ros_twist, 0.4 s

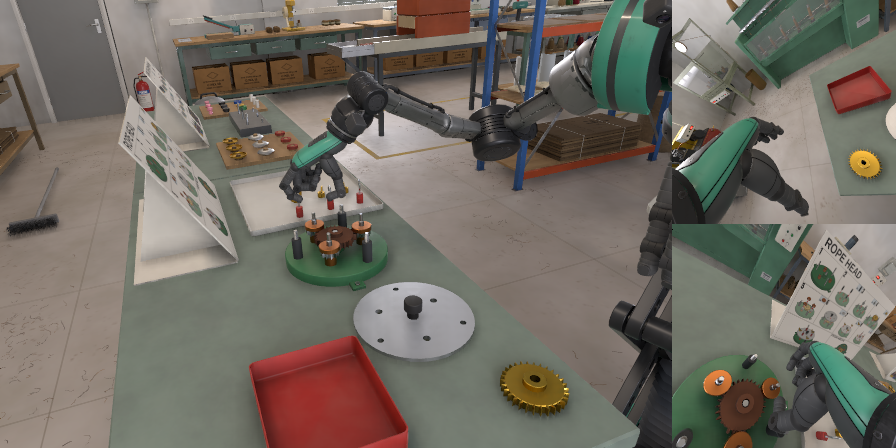R 431 -572 105, 0 1 -100, 74 -68 -1, 27, tips 16 18 107, 16 77 109, 6 43 74, -10 40 66, -21 39 59. L 460 1 264, 0 0 -100, -100 0 0, 96, tips 15 12 123, 21 -106 124, 4 -106 125, -13 -107 122, -28 -104 102. Camera 891 87 468, -54 -71 -46, -77 63 -6

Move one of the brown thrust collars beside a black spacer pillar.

right_twist: {linear: {x: 0.001, y: -0.018, z: -0.026}, angular: {x: -0.01, y: -0.01, z: -0.01}}
right_gripper: {position: 0.030}
right_thumb: {thumb_x: 0.000, thumb_y: 0.000, thumb_z: 0.000}
right_index: {index_x: 0.000, index_y: 0.000, index_z: 0.000}
right_middle: {middle_x: 0.000, middle_y: 0.000, middle_z: 0.000}
right_ring: {ring_x: 0.000, ring_y: 0.000, ring_z: 0.000}
right_little: {little_x: 0.000, little_y: 0.000, little_z: 0.000}
left_twist: {linear: {x: 0.000, y: 0.000, z: 0.000}, angular: {x: 0.00, y: 0.00, z: 0.00}}
left_gripper: {position: 0.096}
left_thumb: {thumb_x: 0.000, thumb_y: 0.000, thumb_z: 0.000}
left_index: {index_x: 0.000, index_y: 0.000, index_z: 0.000}
left_middle: {middle_x: 0.000, middle_y: 0.000, middle_z: 0.000}
left_ring: {ring_x: 0.000, ring_y: 0.000, ring_z: 0.000}
left_little: {little_x: 0.000, little_y: 0.000, little_z: 0.000}
